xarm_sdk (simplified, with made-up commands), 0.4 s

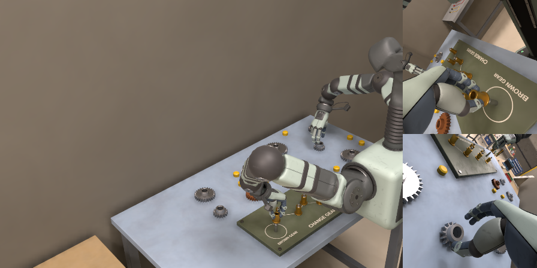R 544 -290 51, 0 0 -100, -25 97 0, 45, tips 12 10 104, 20 68 105, 5 68 105, -8 34 55. L 302 233 91, 0 0 -100, 11 99 0, 12, tips 13 -26 105, 21 -50 106, 6 -51 105, -8 -35 47. Base. Camera -586 1197 1209, 68 -52 -52, -63 -77 -6
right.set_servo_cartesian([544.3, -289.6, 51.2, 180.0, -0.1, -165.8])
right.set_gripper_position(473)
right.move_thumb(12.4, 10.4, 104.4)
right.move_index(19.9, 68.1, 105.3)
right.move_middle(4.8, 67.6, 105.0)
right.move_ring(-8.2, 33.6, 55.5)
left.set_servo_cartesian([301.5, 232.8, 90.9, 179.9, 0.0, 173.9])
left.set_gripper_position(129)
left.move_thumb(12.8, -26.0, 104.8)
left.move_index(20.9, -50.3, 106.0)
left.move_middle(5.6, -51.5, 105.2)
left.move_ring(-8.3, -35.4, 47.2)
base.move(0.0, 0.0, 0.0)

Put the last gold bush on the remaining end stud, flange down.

right.set_servo_cartesian([544.3, -289.6, 51.3, 180.0, -0.1, -165.8])
right.set_gripper_position(478)
right.move_thumb(12.5, 10.5, 104.4)
right.move_index(19.9, 68.5, 105.3)
right.move_middle(4.7, 67.8, 105.0)
right.move_ring(-8.2, 33.6, 55.6)
left.set_servo_cartesian([302.9, 233.4, 88.9, 180.0, -0.8, 173.9])
left.set_gripper_position(0)
left.move_thumb(14.8, -39.3, 100.7)
left.move_index(18.9, -41.6, 103.2)
left.move_middle(5.3, -46.1, 103.2)
left.move_ring(-8.3, -34.6, 47.8)
base.move(0.1, 0.0, 0.0)
